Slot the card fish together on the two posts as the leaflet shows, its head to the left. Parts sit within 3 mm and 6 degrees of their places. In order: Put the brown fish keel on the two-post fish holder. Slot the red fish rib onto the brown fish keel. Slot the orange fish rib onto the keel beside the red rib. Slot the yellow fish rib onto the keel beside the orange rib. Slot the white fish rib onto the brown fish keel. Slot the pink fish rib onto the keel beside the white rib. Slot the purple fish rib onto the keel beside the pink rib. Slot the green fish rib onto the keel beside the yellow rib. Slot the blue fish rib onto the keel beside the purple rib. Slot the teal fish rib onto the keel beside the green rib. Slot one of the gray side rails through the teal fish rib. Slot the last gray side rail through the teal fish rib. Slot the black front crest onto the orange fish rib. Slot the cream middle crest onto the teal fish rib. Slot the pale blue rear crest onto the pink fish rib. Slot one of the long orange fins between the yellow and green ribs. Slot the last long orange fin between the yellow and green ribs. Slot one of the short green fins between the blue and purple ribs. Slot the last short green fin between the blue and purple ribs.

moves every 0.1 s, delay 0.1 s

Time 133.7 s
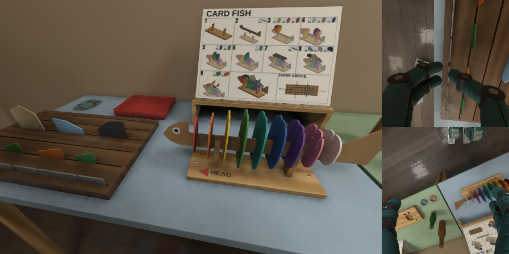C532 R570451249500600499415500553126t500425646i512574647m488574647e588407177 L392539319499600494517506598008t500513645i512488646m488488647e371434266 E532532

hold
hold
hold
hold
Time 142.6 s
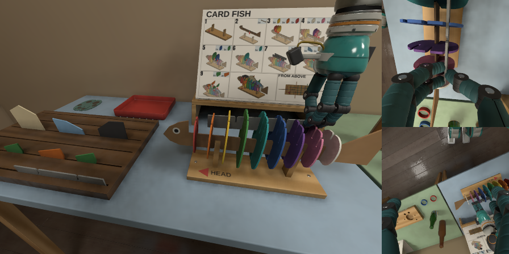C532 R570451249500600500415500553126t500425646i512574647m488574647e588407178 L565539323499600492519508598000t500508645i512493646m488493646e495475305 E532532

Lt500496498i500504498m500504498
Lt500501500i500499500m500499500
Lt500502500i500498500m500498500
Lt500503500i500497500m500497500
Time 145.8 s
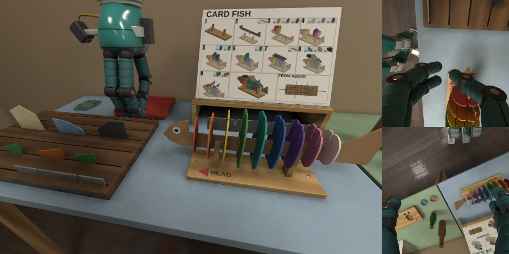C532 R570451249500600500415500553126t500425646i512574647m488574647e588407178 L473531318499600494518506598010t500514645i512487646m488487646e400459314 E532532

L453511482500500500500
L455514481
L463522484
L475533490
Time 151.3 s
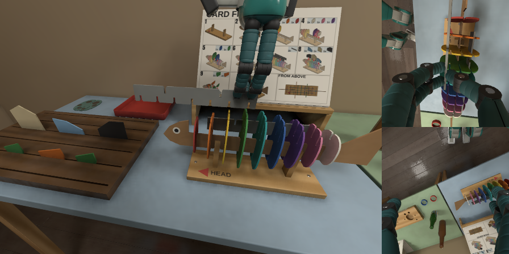C532 R570451249500600500415500553126t500425646i512574647m488574647e588407178 L529522318496600492517509598000t500508645i512493646m488493646e456464324 E532532

L553500493500500500500
L550500493
L541501495
L530503497
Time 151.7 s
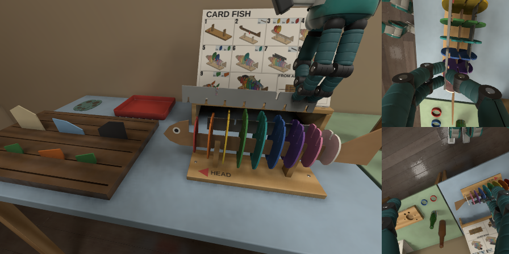C532 R570451249500600500415500553126t500425646i512574647m488574647e587407178 L554522314495599491517510598000t500508645i512493646m488493646e484465313 E532532

L516506498500500499500
L505509499
hold
hold
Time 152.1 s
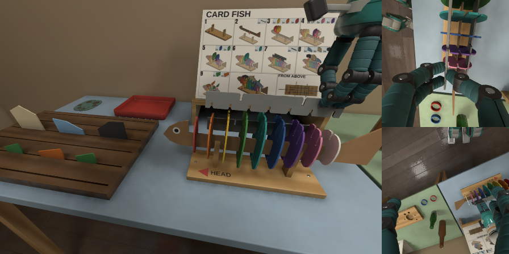C532 R570451249500600500415500553126t500425646i512574647m488574647e588407178 L560524313496599491517510598000t500508645i512493646m488493646e488466310 E532532

hold
L500500500
L500501501
L501505501499500500500
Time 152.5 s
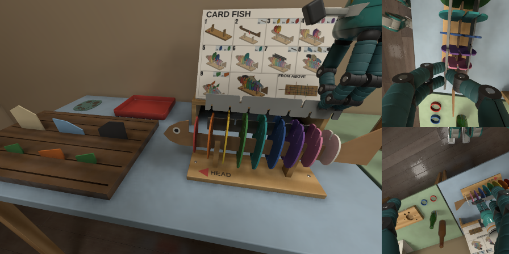C532 R570451249500600500415500553126t500425646i512574647m488574647e588407178 L560525313496600491517509598000t500508645i512493646m488493646e488466311 E532532

L502510501499499500500
L501512500
L500513499
L500517499
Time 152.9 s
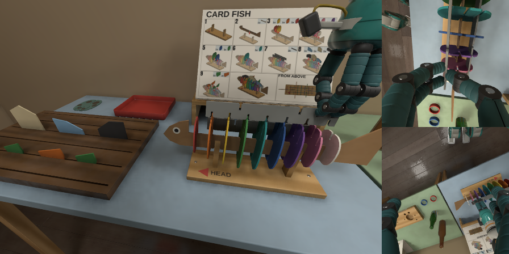C532 R570451249500600500415500553126t500425646i512574647m488574647e588407178 L560529313496599490516510598000t500508645i512493646m488493646e488468310 E532532

L500520498501500500500
L499517498502500499500
L499513497502500497500
L499510498502500497500
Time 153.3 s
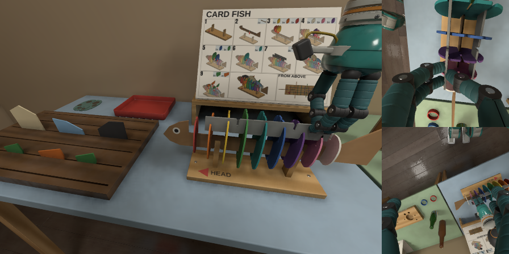C532 R570451249500600500415500553126t500425646i512574647m488574647e588407178 L560537313497600492516508598000t500508645i512493646m488493646e488472310 E532532

L499508498502500498500
L499504499
L499501499500500499500
L500500500
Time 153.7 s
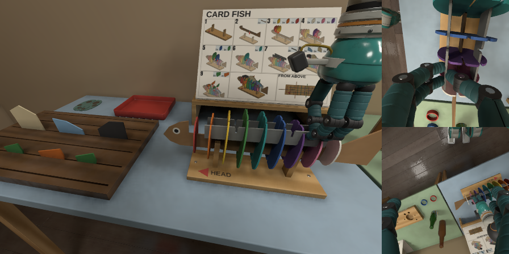C532 R570451249500600500415500553126t500425646i512574647m488574647e588407178 L560539312500600494516506599000t500508645i512493646m488493646e486474312 E532532

hold
Lt500490495i500509496m500508496
Lt500496499i500503499m500503499
Lt500501500i500499500m500499500
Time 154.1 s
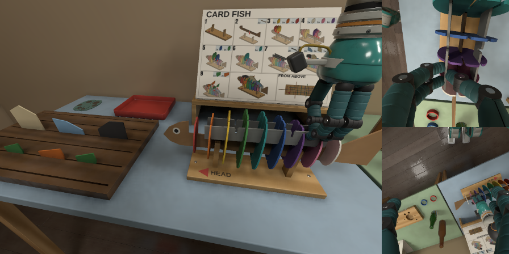C532 R570451249500600500415500553126t500425646i512574647m488574647e588407178 L560539312501600494516506599000t500508645i512493646m488493646e485474312 E532532

Lt500502500i500498500m500498500
Lt500503500i500497500m500497500
hold
Li500498500m500498500
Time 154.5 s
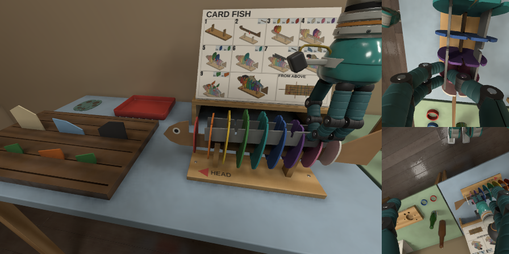C532 R570451249500600500415500553126t500425646i512574647m488574647e588407178 L560539312501600494516506599004t500512645i512490647m488490646e485474312 E532532

Lt500501500i500497500m500498500
Lt500502500m500498500
hold
L500499500
L500497500i500499500
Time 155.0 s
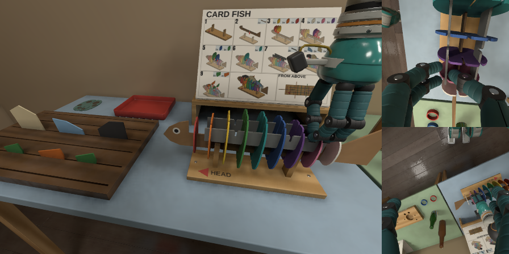C532 R570451249500600500415500553126t500425646i512574647m488574647e588407178 L560539312501600494516506599009t500514645i512488647m488488646e485474312 E532532

L500494500
L500487500
L498480501
L483483506m500499500
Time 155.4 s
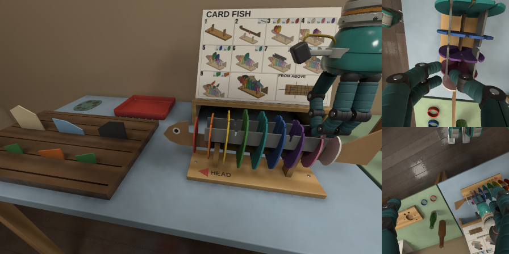C532 R570451249500600500415500553126t500425646i512574647m488574647e588407178 L560534312501600494516506599009t500514645i512487647m488488646e485471313 E532532

L467490512500500501500
L456496516
L452498517
L450499517
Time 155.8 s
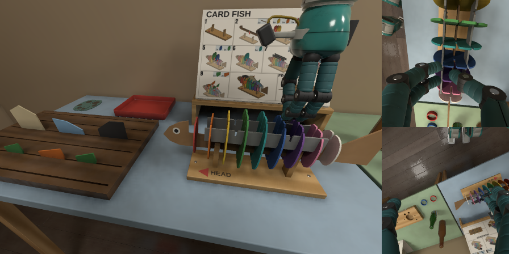C532 R570451249500600500415500553126t500425646i512574647m488574647e588407178 L545531317500600494516505599010t500514645i512487647m488487646e473468319 E532532

L451498516
L451498516
L451498517
L452499517
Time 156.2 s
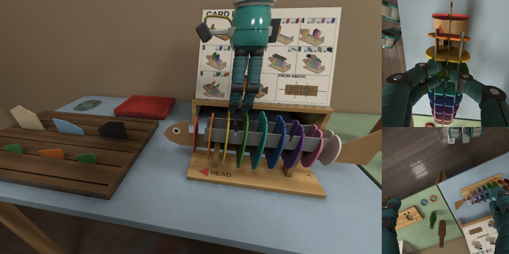C532 R570451249500600500415500553126t500425646i512574647m488574647e588407178 L520530326500600494516505599010t500514645i512487647m488487646e446467325 E532532

L452499517
L451499517
L451499517
L452499517
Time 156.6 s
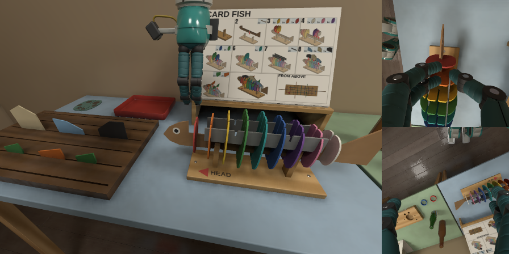C532 R570451249500600500415500553126t500425646i512574647m488574647e588407178 L501530333500600494516505599010t500514645i512487647m488487646e430465325 E532532

L451500517500501501500
L451502517
L452503517
L452504517
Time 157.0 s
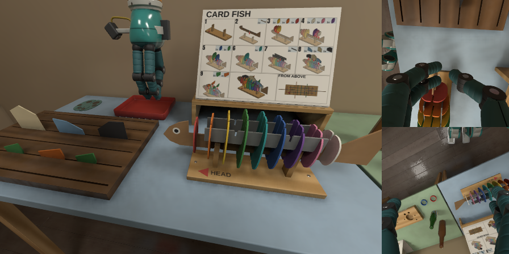C532 R570451249500600500415500553126t500425646i512574647m488574647e588407178 L480530340500600494517506598010t500514645i512487647m488487646e412463320 E532532

L452506517e470491484
L452509517e474492484
L454513516e477496485
L461523514e485500490
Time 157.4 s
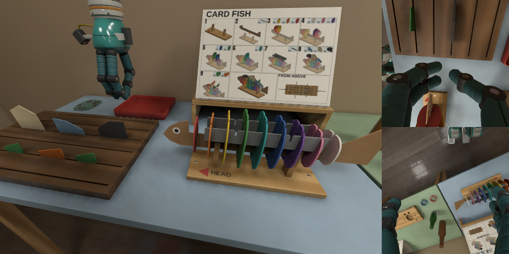C532 R570451249500600500415500553126t500425646i512574647m488574647e588408178 L458533348499600494517506598010t500514645i512487647m488487646e398460313 E532532

L471535510e492508496
L484534506
L494529502
L500520500
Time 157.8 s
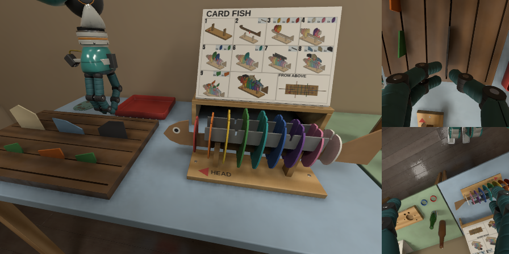C532 R570451249500600500415500553126t500425646i512574647m488574647e588407178 L448546352499600494517506598010t500514645i512487647m488487646e394462310 E532532

L501514499
L500507500
hold
hold
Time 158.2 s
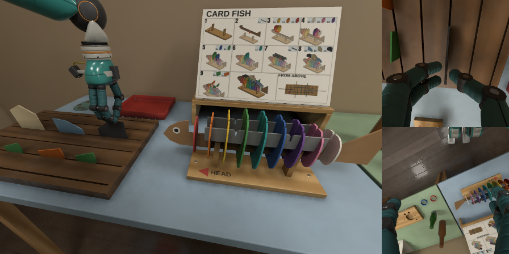C532 R570451249500600500415500553126t500425646i512574647m488574647e588407178 L448552352499600494517506598010t500514645i512487647m488487646e395465311 E532532

hold
L500506500
L500512500
L500512499
L500509500
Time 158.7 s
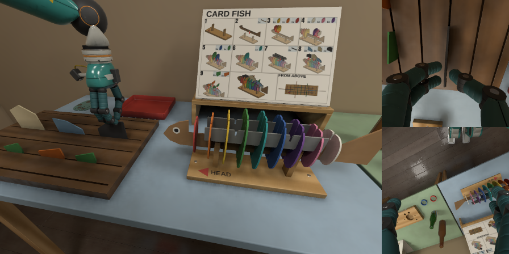C532 R570451249500600500415500553126t500425646i512574647m488574647e588407178 L448554352499600494517506598010t500514645i512487647m488487646e395466312 E532532

hold
hold
hold
Lt500496500i500505500m500504500
hold
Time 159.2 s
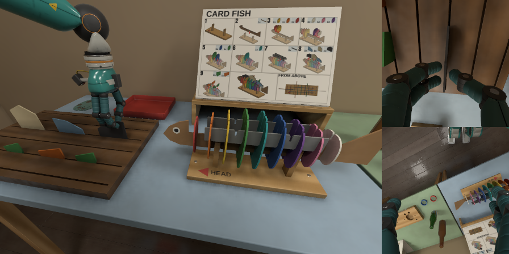C532 R570451249500600500415500553126t500425646i512574647m488574647e588407178 L448557352499600494517506598010t500514645i512487647m488487646e395467312 E532532

Lt500496500i500505500
Lt500496500i500505500m500504500
Lt500496500i500505500m500504500
Lt500501500i500500499m500504500
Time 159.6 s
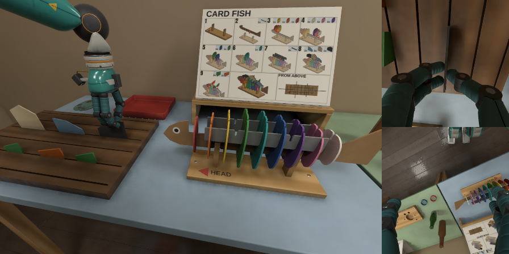C532 R570451249500600500415500553126t500425646i512574647m488574647e588407178 L448556352499600495517506598000t500509646i512492647m488492646e395467312 E532532

Lt500498499i500503499m500501500
Lt500492496i500507497m500505498
L500495500t500485493i500511496m500508496
L500484500t500484493i500512495m500510495
